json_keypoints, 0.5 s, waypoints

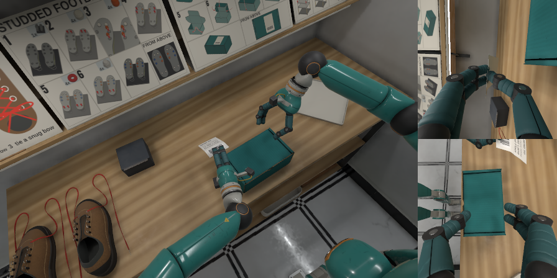R 562 -121 1005, 0 50 -87, 100 1 0, 59, tips 0 -39 145, 12 37 146, -12 38 147. L 592 65 983, 92 -31 -22, -23 0 -97, 0, tips 0 7 144, 12 -5 146, -12 -5 146. Base. Camera 263 229 1636, 50 -21 -84, -52 -85 -10
{"right": {"points": [562.7, -180.8, 1108.9, 522.6, -121.4, 1004.8, 601.8, -120.8, 1004.8], "thumb": [0.0, -38.7, 145.2], "index": [11.5, 37.5, 146.5], "middle": [-11.5, 37.6, 146.6]}, "left": {"points": [480.8, 102.6, 1009.4, 589.4, 65.1, 973.3, 594.0, 65.0, 992.7], "thumb": [0.0, 6.7, 144.1], "index": [11.5, -4.6, 146.1], "middle": [-11.5, -5.1, 146.1]}, "base": [0.0, 0.0, 0.000]}

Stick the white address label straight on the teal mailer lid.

{"right": {"points": [562.6, -180.0, 1108.9, 522.4, -120.3, 1004.9, 602.1, -119.9, 1004.9], "thumb": [0.0, -38.9, 145.2], "index": [11.5, 37.0, 146.4], "middle": [-11.5, 36.3, 146.3]}, "left": {"points": [407.6, -6.0, 992.5, 516.3, -43.4, 956.6, 520.8, -43.5, 976.1], "thumb": [0.0, -12.8, 132.6], "index": [11.5, 11.5, 137.4], "middle": [-11.5, 12.1, 136.8]}, "base": [0.1, -0.2, 0.000]}
